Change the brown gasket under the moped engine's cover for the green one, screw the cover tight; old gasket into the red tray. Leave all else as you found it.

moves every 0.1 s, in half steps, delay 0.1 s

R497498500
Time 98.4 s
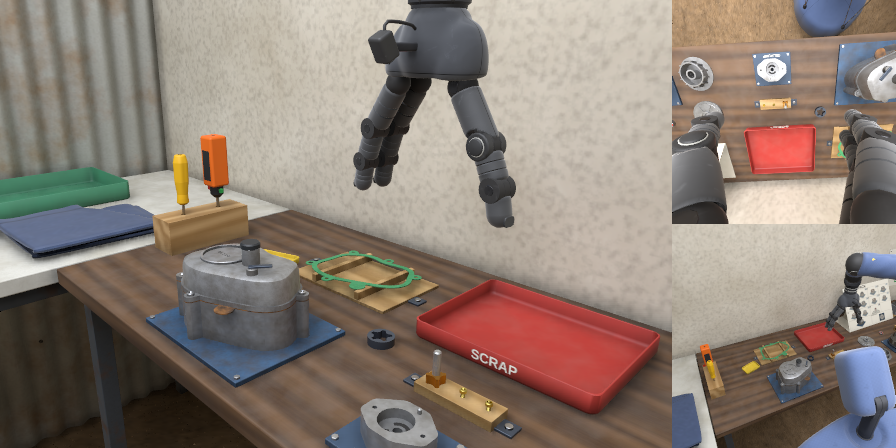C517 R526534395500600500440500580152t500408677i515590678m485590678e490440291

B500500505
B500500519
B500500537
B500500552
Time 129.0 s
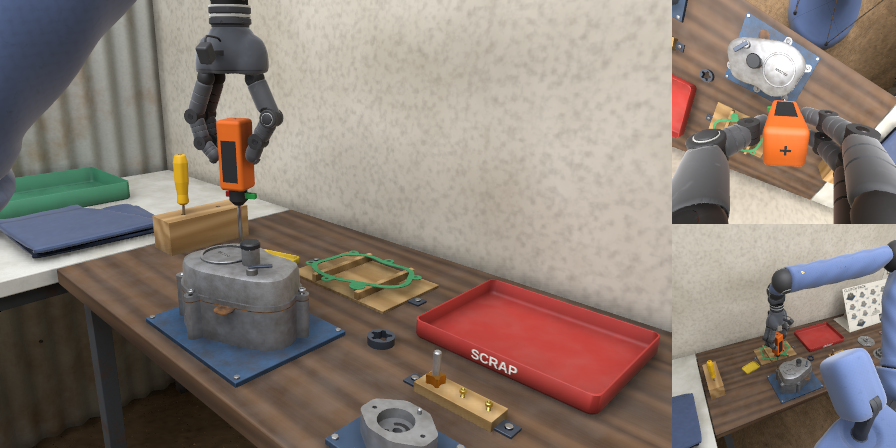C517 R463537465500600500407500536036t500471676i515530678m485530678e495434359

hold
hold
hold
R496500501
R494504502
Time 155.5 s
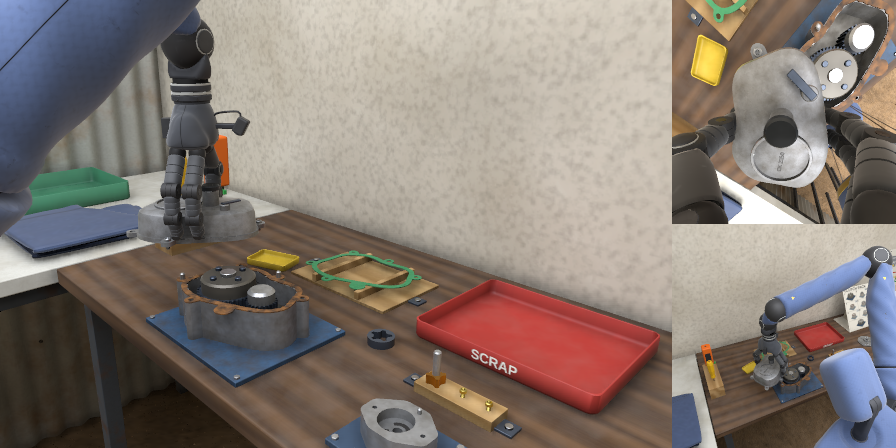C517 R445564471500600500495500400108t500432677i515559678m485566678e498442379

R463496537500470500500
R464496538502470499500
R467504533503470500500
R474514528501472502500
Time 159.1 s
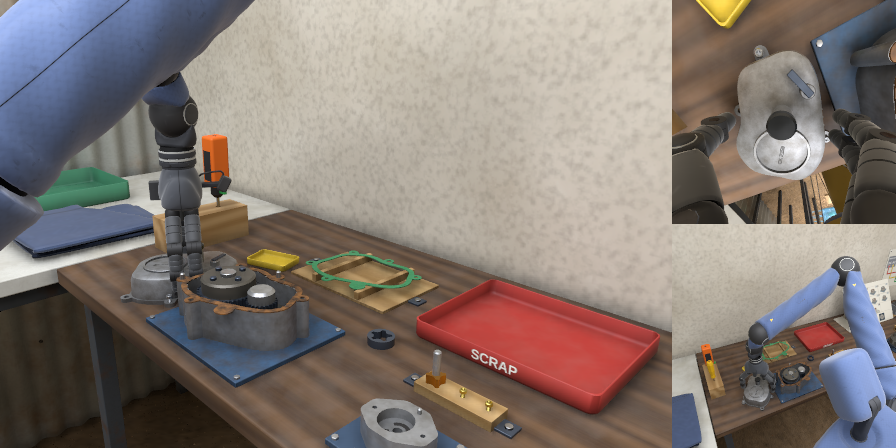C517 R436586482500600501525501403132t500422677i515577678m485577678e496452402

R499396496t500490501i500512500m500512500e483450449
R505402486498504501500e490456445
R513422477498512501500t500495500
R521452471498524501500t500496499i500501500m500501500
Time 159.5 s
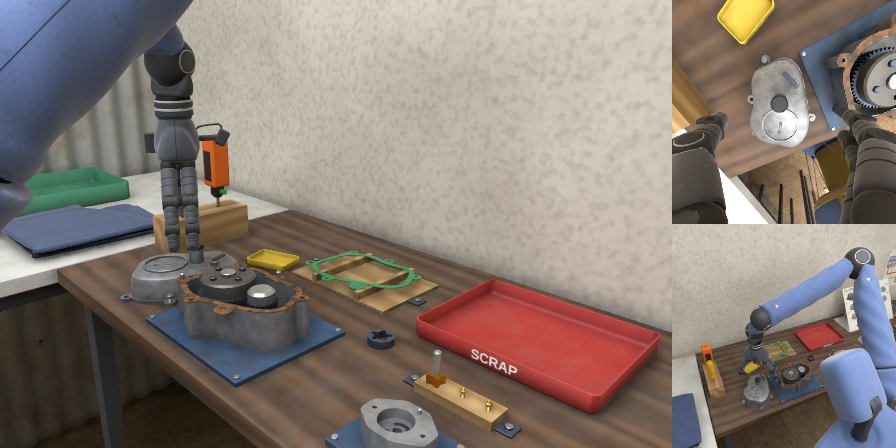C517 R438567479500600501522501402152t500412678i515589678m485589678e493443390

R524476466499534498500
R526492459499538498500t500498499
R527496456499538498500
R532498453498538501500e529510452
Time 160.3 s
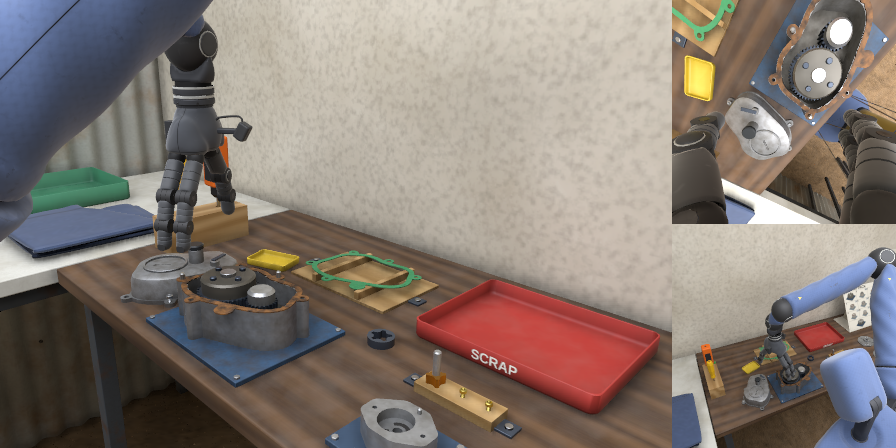C517 R451564461500600501468501405152t500409676i515589678m485589678e505446369

R530498454497536500500
R530498454498538501500e524514449
R530500457500538500500
R528506461499538498500
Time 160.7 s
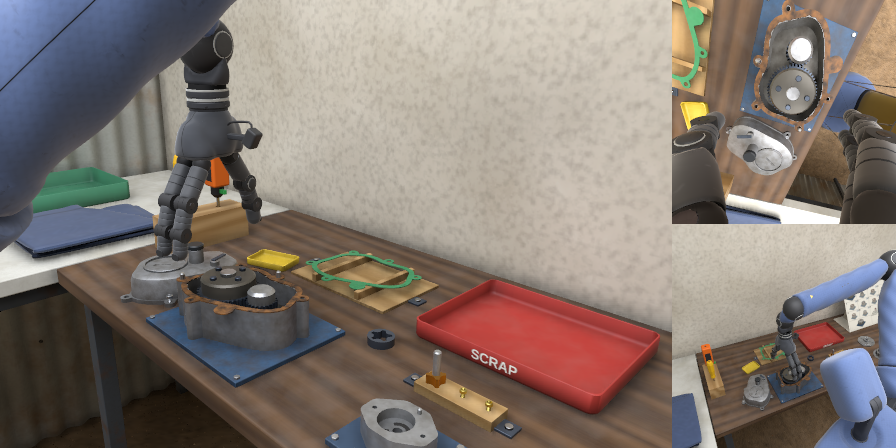C517 R458565451499600501443501418152t500409676i515589678m485589678e510448358

R521524468499532498500
R513560477499518498500
R509582485e529542518
R502580493e524538524
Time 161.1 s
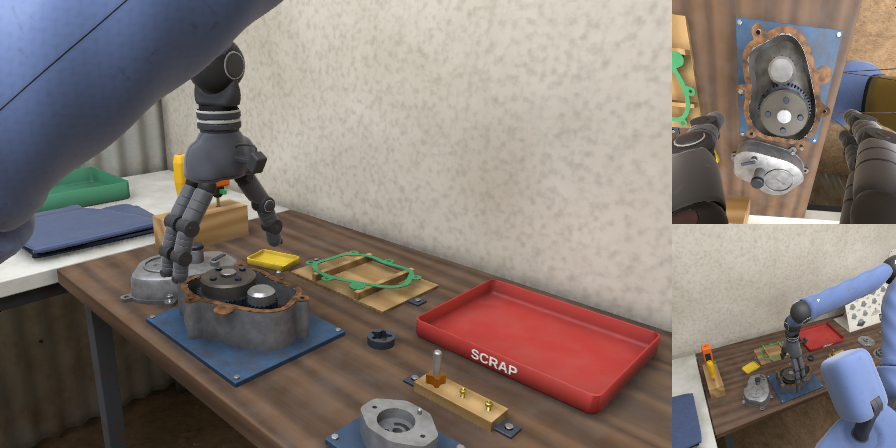C517 R462576446500600500431500427152t500409676i515589678m485589678e516455357

R499558498500500500500e519530521
R496528498
R496506498
hold
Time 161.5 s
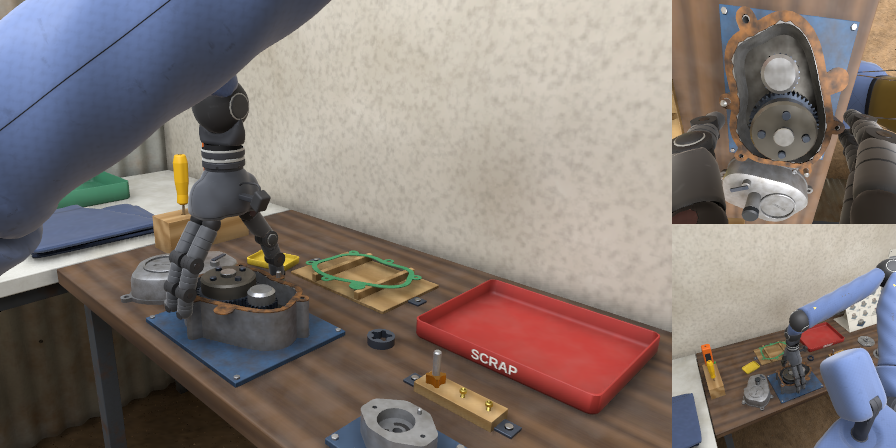C517 R462584446500600500431500428152t500409676i515589678m485589678e518458361

hold
Rt500507500i500494500m500494500
Rt500513500i500488500m500488500
Rt500512500i500489500
Rt500509499i500490499m500490499
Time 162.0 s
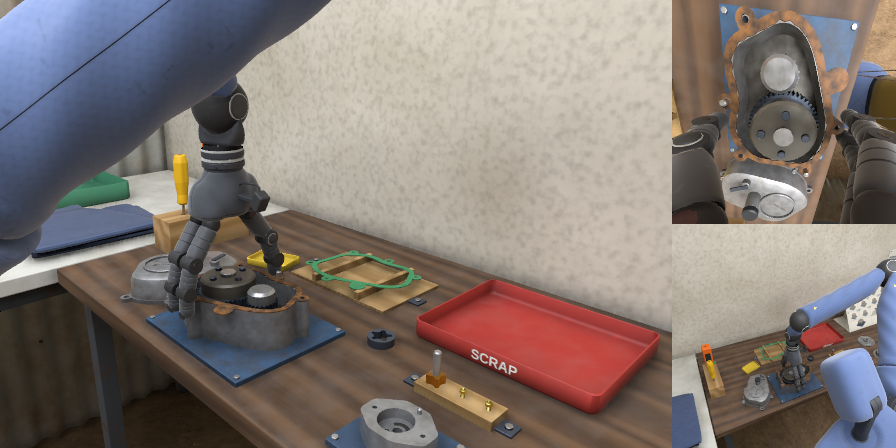C517 R462584446500600500431500427139t500419677i515581679m485580679e518459361

Rt500498501i500501500m500501500
Rt500500502i500499501m500500501
Rt500504503i500497502m500498502
Rt500509502i500492502m500492502
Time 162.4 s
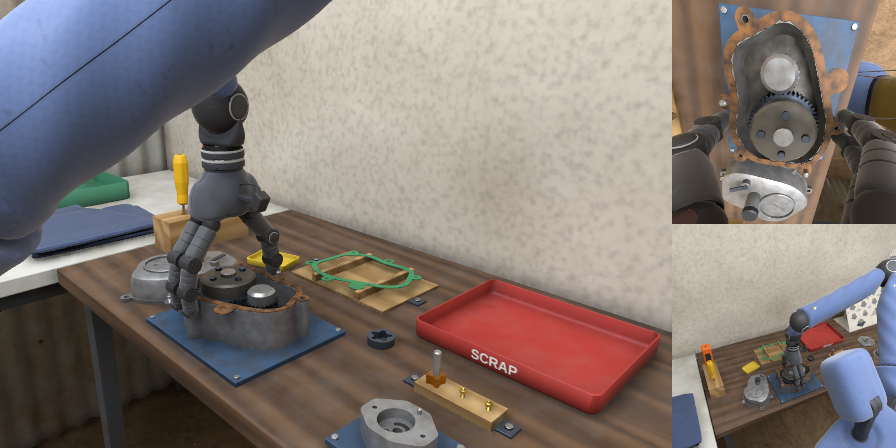C517 R462584446500600500431500427138t500418677i515579678m485579678e518458360

Rm500493501
R497496500
R497492500
R497490500
R497488500
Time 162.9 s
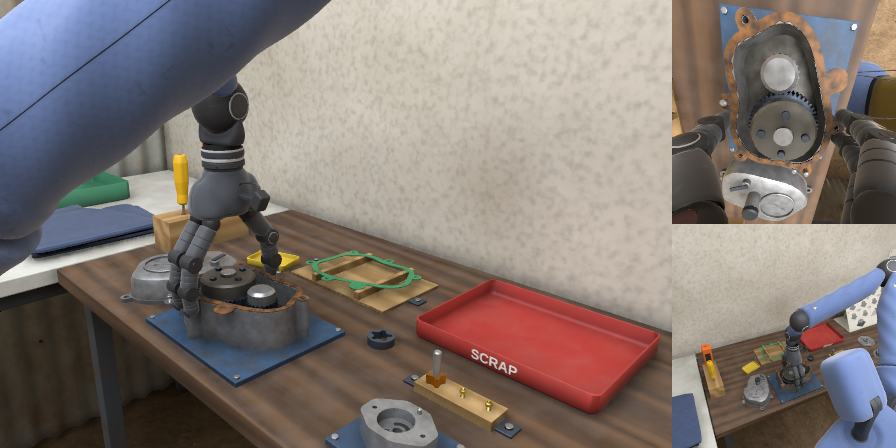C517 R462584446500600500431500427135t500420678i515578679m485576679e518458360

R497486500
R497482500
R497478500t500508501i500493501m500494501
R497468500
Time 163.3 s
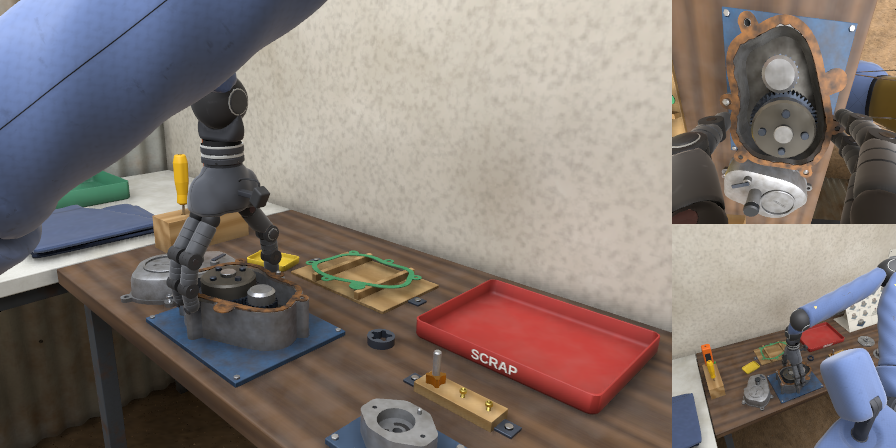C517 R462581446500600501431501428133t500421678i515577679m485576679e517457359

R499448498e489480476
R514434499500502500500e488476461
R546436494500508500500
R579454491498514501500
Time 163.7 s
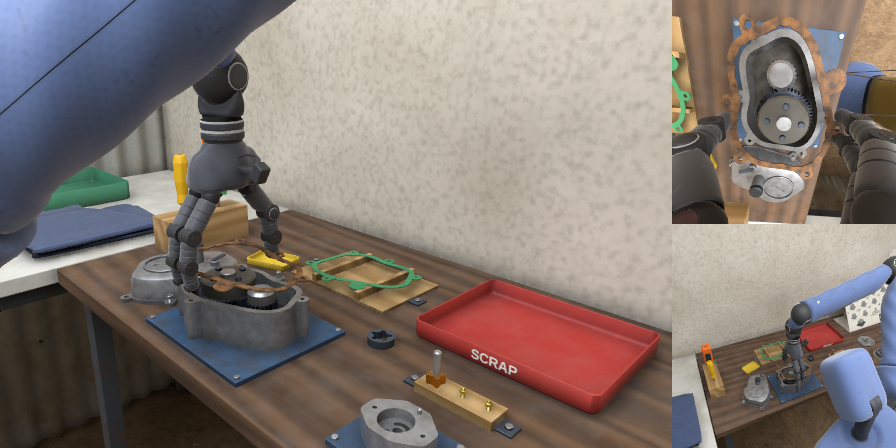C517 R464571445500600501430501428133t500421677i515577679m485575679e515453351

R601476490498516501500e518520445
R609492491499516498500e519524452
R611498490500518497500e520526457
R609498491500518497500e519526462
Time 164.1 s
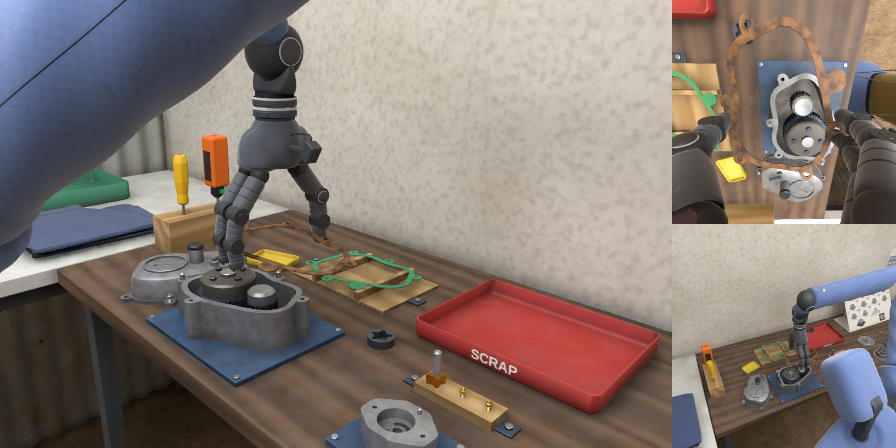C517 R486566443499600500423499436133t500421677i515577679m485575679e519458340

R611498490499518496500e517524469
R611498490499518496500e515524473
R611498490500518497500e513522477
R611498490500518497500e512520480
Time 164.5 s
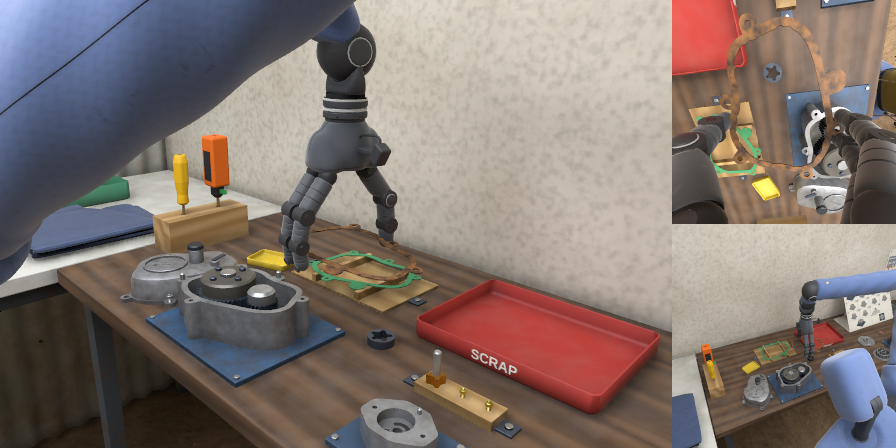C517 R510566441499600501415499447133t500421677i515577679m485575679e522463333

R610498488499518496500e511518489
R611498490499518496500e511518494
R611498490500518497500e510516500
R611498490500518497500e510514503
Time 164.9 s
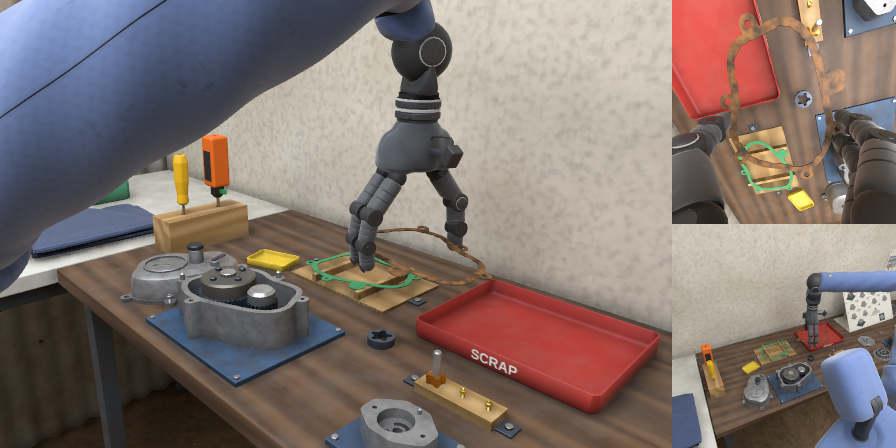C517 R534567439499600501409499459133t500421677i515577679m485575679e524466331

R611498490499518496500e510514510
R611498490499518496500e508512517
R611498490499518496500
R604508490500516497500
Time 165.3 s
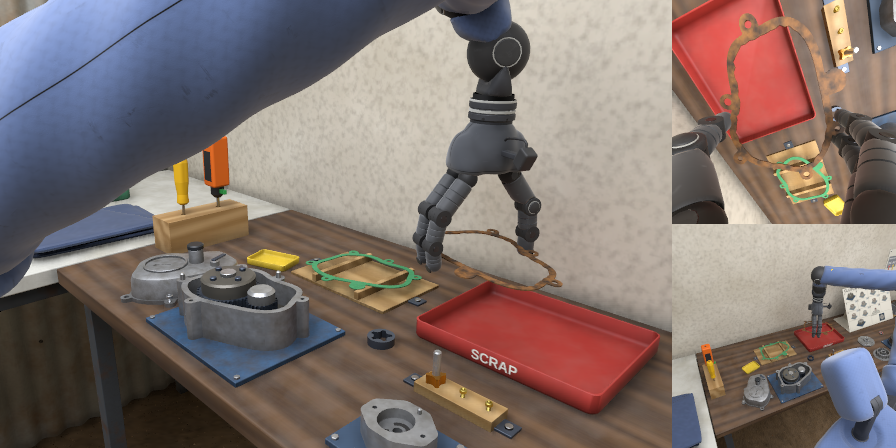C517 R557567436499600500404499471133t500421677i515577679m485575679e526468333

R583536493500514497500
R559562495499510496500
R529570498e520534512
R504558499e515526506
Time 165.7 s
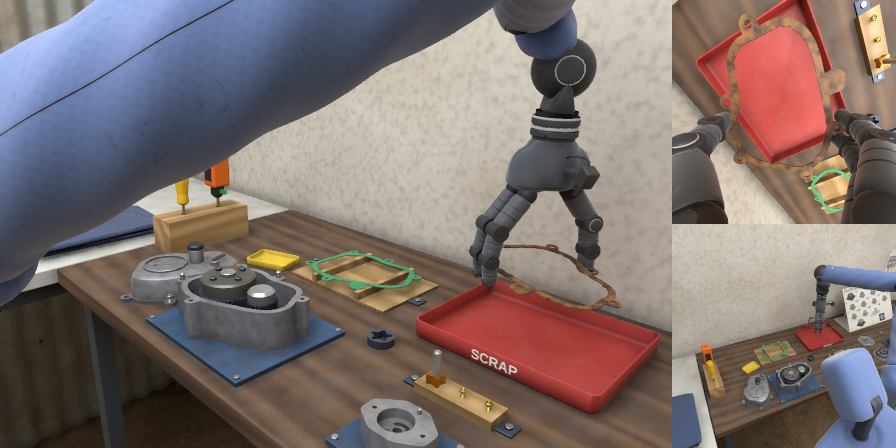C517 R574576435499600500402499479133t500421677i515577679m485575679e529474336

R494530499
hold
hold
R498496501500500500500
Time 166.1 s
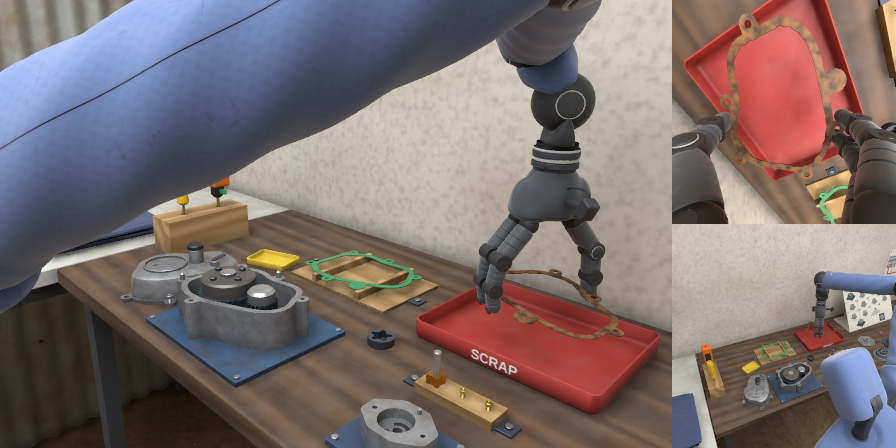C517 R574582435500600500402500479133t500421677i515577679m485575679e530476336

hold
hold
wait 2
R498494497
hold
